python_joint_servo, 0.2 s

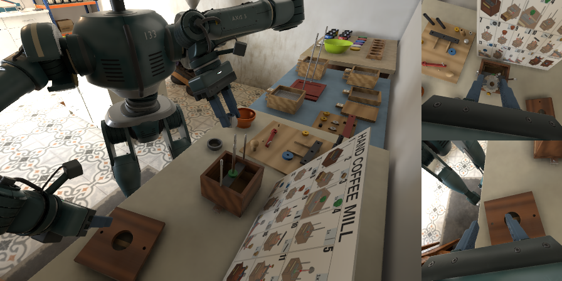R joints 72 44 -73 84 -74 97 -96, 451 -191 92, -37 34 -87, 69 73 0, 59. L joints 114 38 -97 123 83 -99 -68, 427 161 239, 42 26 -87, 50 -86 -1, 36. Torso joints 354. Base. Camera 804 -62 512, -72 32 -62, 42 91 -2
right.servo_j([1.256, 0.763, -1.270, 1.457, -1.284, 1.697, -1.680])
right.gripper.move(0.059)
left.servo_j([1.983, 0.661, -1.686, 2.146, 1.450, -1.731, -1.187])
left.gripper.move(0.036)
torso.move(0.354)
base.move(0.000, 0.000, 0.000)

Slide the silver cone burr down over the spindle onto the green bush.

right.servo_j([1.255, 0.763, -1.270, 1.457, -1.284, 1.696, -1.681])
left.servo_j([1.973, 0.609, -1.682, 2.109, 1.445, -1.722, -1.174])
left.gripper.move(0.001)
torso.move(0.355)
